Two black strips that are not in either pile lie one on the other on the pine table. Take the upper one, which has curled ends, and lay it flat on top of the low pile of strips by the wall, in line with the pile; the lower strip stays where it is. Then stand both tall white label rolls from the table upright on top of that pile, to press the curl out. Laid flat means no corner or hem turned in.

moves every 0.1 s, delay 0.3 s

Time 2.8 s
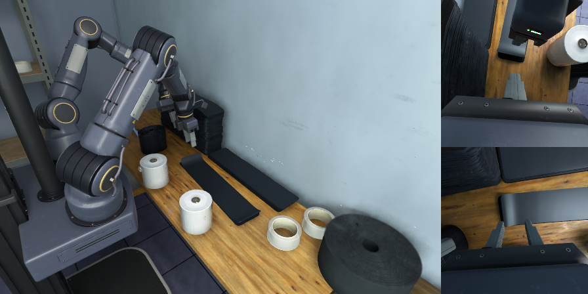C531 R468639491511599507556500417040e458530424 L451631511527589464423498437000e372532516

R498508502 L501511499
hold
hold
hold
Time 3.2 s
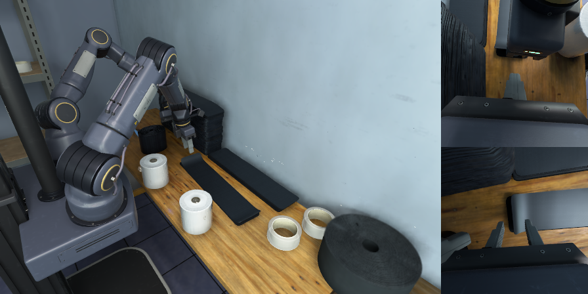C531 R464650496512599507556500417040e455538434 L452643512526588461417500444000e376542523

hold
hold
R499498498 L500498498
hold
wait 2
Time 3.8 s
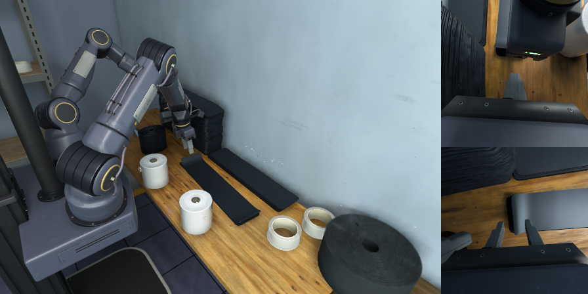C531 R465651496512599508556500417040e455538435 L452644512526588461417500444000e376543523

R501503499
R502508499
R503514499e507511506
R503519499
R503520498
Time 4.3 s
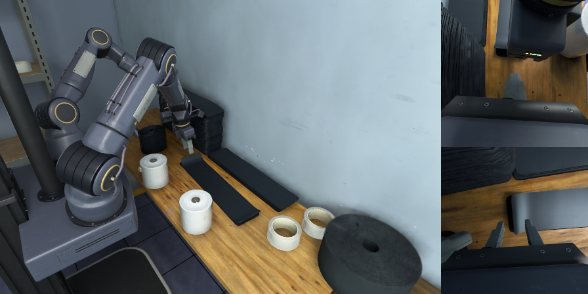C531 R464650496512599508556500417040e455538435 L452643512526588461417500444000e376542523

R504517496
R504512495
R503508495
hold
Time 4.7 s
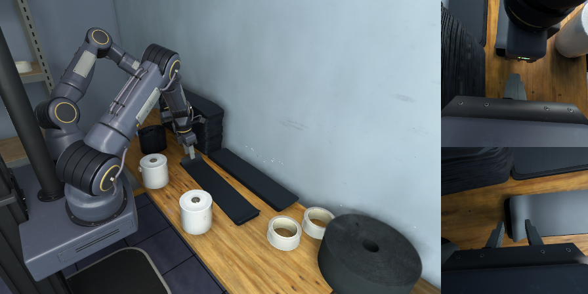C531 R466658496512599508556500417040e457543438 L452643512526588461417500444000e377542523

hold
hold
R500499499500500500460
hold
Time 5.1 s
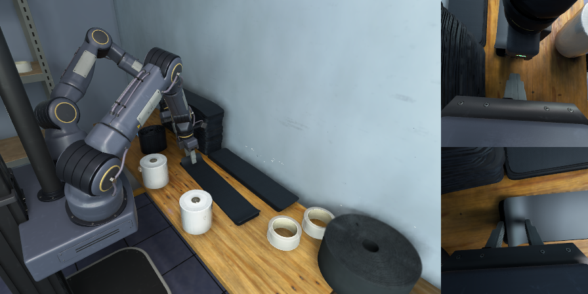C531 R467663495512599508556500417040e458545439 L452643512526588461417500444000e376542523

hold
hold
hold
hold
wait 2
